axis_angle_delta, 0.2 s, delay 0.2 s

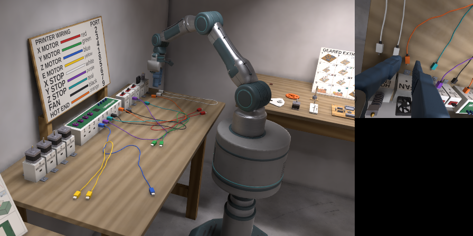R 607 -264 922, -1 17 -98, -9 98 17, 30. Base. Camera -139 1629 1701, 27 -86 -43, -94 -34 7

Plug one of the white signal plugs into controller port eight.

position: -1.2 -4.6 -0.9; rotation: -0.43 -0.05 0.90 1.3; gripper: 3.2
base: 0.0 0.0 0.0
